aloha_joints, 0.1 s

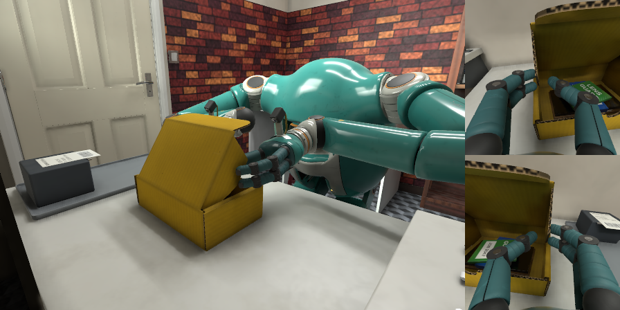R joints 88 52 -59 137 -8 -98 161, 572 -84 98, 99 6 -15, 8 -99 14, 17, tips 0 -17 145, 12 17 147, -12 16 147. L joints 95 61 -69 139 -5 -94 172, 572 99 95, 98 -10 -15, -12 -99 -13, 17, tips 0 17 145, 12 -17 147, -12 -16 146. Torso joints 299. Base. Camera 868 371 252, -69 -66 -30, -69 72 -2
[1.662, 1.063, -1.207, 2.427, -0.086, -1.636, 3.008, 0.14, 0.000, 0.017, 0.145, 0.012, -0.017, 0.147, -0.012, -0.016, 0.146, 1.536, 0.904, -1.036, 2.389, -0.145, -1.718, 2.813, 0.13, 0.000, -0.017, 0.145, 0.012, 0.017, 0.147, -0.012, 0.016, 0.147, 0.299, 0.000, 0.000, 0.000]

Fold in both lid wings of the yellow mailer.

[1.660, 1.066, -1.197, 2.395, -0.079, -1.598, 3.005, 0.12, 0.000, 0.017, 0.145, 0.012, -0.015, 0.146, -0.012, -0.016, 0.146, 1.535, 0.909, -1.025, 2.358, -0.136, -1.681, 2.811, 0.12, 0.000, -0.017, 0.145, 0.012, 0.016, 0.146, -0.012, 0.016, 0.147, 0.299, -0.010, 0.000, 0.000]
